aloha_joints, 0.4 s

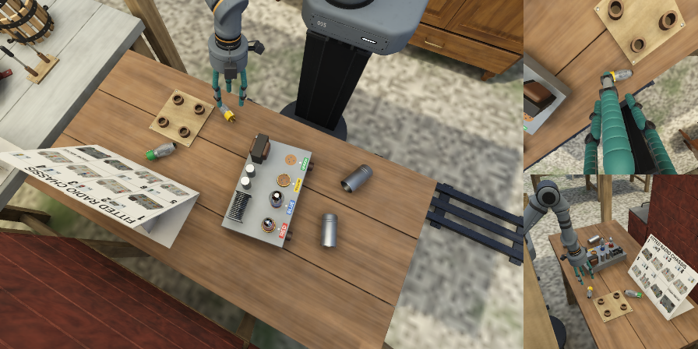R joints 85 -76 35 139 13 -7 -23, 381 -212 115, 19 -5 -98, 8 -99 7, 62. Torso joints 882. Base. Camera 743 122 820, -24 -17 -95, -46 89 -4
[1.484, -1.323, 0.618, 2.422, 0.220, -0.114, -0.407, 0.49, 0.882, 0.000, 0.000, 0.000]

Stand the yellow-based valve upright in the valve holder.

[1.622, -1.407, 0.839, 2.392, 0.249, -0.400, -0.405, 0.49, 0.882, 0.000, 0.000, 0.000]
